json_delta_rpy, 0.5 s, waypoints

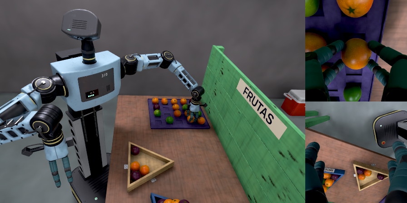R 403 -316 324, 0 0 -100, -96 29 0, 112, tips 19 -66 131, 19 66 131, -19 66 131, -19 -66 131. L 376 568 62, 0 0 -100, 79 -62 0, 36, tips 19 26 130, 19 -26 130, -19 -27 131, -19 26 131. Base. Camera 891 -398 928, -56 59 -58, 68 73 8

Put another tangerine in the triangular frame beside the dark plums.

{"right": {"position": {"x": -0.7, "y": -0.4, "z": 0.1}}, "left": {"position": {"x": 1.4, "y": -99.9, "z": 64.1}, "rotation": {"roll": -3.5, "pitch": 1.8, "yaw": -14.8}, "grip": 0.19, "thumb": {"thumb_x": -0.1, "thumb_y": -5.2, "thumb_z": -1.3}, "index": {"index_x": 0.0, "index_y": 8.6, "index_z": -1.8}, "middle": {"middle_x": 0.0, "middle_y": 9.4, "middle_z": -2.3}, "ring": {"ring_x": 0.0, "ring_y": -9.0, "ring_z": -2.0}}, "base": {"forward": -0.1, "left": 0.0, "turn_left": 0.0}}
